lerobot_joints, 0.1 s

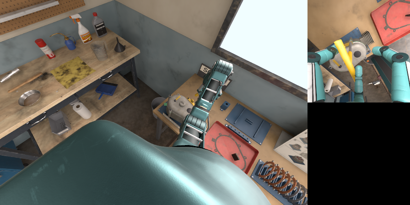R joints -16 39 85 4 -89 165, 595 137 286, -2 -12 -99, -86 -50 8, 67, tips 0 -54 153, 38 22 153, -23 14 149. Torso joints 829. Base. Camera 75 47 889, 36 37 -86, 72 -69 0
{"j1.pos": -15.8, "j2.pos": 39.1, "j3.pos": 85.3, "j4.pos": 4.2, "j5.pos": -88.8, "j6.pos": 165.0, "grip.pos": 45, "thumb_x.pos": 0.0, "thumb_y.pos": -54.2, "thumb_z.pos": 152.8, "index_x.pos": 37.9, "index_y.pos": 21.9, "index_z.pos": 152.6, "middle_x.pos": -23.4, "middle_y.pos": 13.5, "middle_z.pos": 149.0, "t1.pos": 829.2, "forward.pos": 0.0, "left.pos": 0.0, "turn_left.pos": 0.0}

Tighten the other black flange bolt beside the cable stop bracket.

{"j1.pos": -16.9, "j2.pos": 39.0, "j3.pos": 84.8, "j4.pos": 0.2, "j5.pos": -87.4, "j6.pos": 169.3, "grip.pos": 51, "thumb_x.pos": 0.0, "thumb_y.pos": -48.3, "thumb_z.pos": 152.5, "index_x.pos": 39.4, "index_y.pos": 22.0, "index_z.pos": 152.2, "middle_x.pos": -38.4, "middle_y.pos": 21.5, "middle_z.pos": 153.0, "t1.pos": 829.1, "forward.pos": 0.0, "left.pos": 0.0, "turn_left.pos": 0.0}
